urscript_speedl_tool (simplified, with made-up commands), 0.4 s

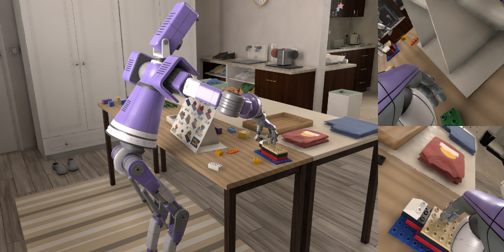R 363 618 1653, -10 99 -5, 91 12 40, 71, tips 16 16 107, 21 99 125, 4 105 125, -10 41 66. L 73 649 2210, 0 100 0, -19 0 98, 46, tips 15 -17 124, 23 -78 125, 6 -78 125, -10 -41 66. Base. Camera 1498, -1 30 95, 100 3 0

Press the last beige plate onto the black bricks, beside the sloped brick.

right: speedl(in_tool([-0.002, -0.005, -0.048, 0.00, 0.00, 0.00]), a=5)
right: rq_move(79)
right: set_thumb([0.000, 0.000, 0.000])
right: set_index([0.000, 0.001, 0.003])
right: set_middle([-0.001, -0.012, 0.001])
right: set_ring([0.000, 0.000, 0.000])
left: speedl(in_tool([0.000, 0.000, 0.000, 0.00, 0.00, 0.00]), a=5)
left: rq_move(132)
left: set_thumb([0.000, 0.000, 0.000])
left: set_index([0.000, 0.000, 0.000])
left: set_middle([0.000, 0.000, 0.000])
left: set_ring([0.000, 0.000, 0.000])
set_base([0.000, 0.000, 0.000])
